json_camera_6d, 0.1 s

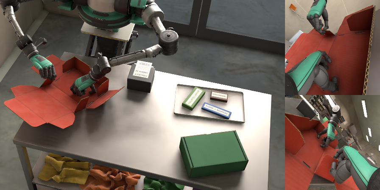R -449 -68 1971, 13 91 39, 80 14 -59, 0, tips 16 42 100, 18 55 111, 6 45 63, -10 42 56, -22 42 51. L -291 -6 2000, -5 69 72, 99 -7 13, 32, tips 14 -13 109, 16 -77 110, 6 -44 74, -10 -40 66, -22 -39 59. Base. Camera 1474, 5 -68 -73
{"right": {"position": [-0.449, -0.068, 1.971], "rotation": [0.592, -0.391, 0.705, 0.795, 0.141, -0.589], "gripper": 0.000, "thumb": [0.016, 0.042, 0.100], "index": [0.018, 0.055, 0.111], "middle": [0.006, 0.045, 0.063], "ring": [-0.010, 0.042, 0.056], "little": [-0.022, 0.042, 0.051]}, "left": {"position": [-0.291, -0.006, 2.000], "rotation": [-0.141, -0.718, 0.682, 0.989, -0.066, 0.134], "gripper": 0.032, "thumb": [0.014, -0.013, 0.109], "index": [0.016, -0.077, 0.110], "middle": [0.006, -0.044, 0.074], "ring": [-0.010, -0.040, 0.066], "little": [-0.022, -0.039, 0.059]}, "base": [0.000, 0.000, 0.000]}

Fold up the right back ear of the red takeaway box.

{"right": {"position": [-0.443, -0.058, 1.992], "rotation": [0.610, -0.391, 0.689, 0.782, 0.160, -0.602], "gripper": 0.000, "thumb": [0.020, 0.048, 0.102], "index": [0.022, 0.036, 0.095], "middle": [0.006, 0.044, 0.063], "ring": [-0.011, 0.044, 0.055], "little": [-0.022, 0.042, 0.051]}, "left": {"position": [-0.291, 0.003, 2.008], "rotation": [-0.139, -0.724, 0.675, 0.989, -0.068, 0.130], "gripper": 0.035, "thumb": [0.016, -0.013, 0.112], "index": [0.015, -0.084, 0.112], "middle": [0.006, -0.044, 0.075], "ring": [-0.009, -0.040, 0.066], "little": [-0.021, -0.039, 0.059]}, "base": [0.000, 0.000, 0.000]}
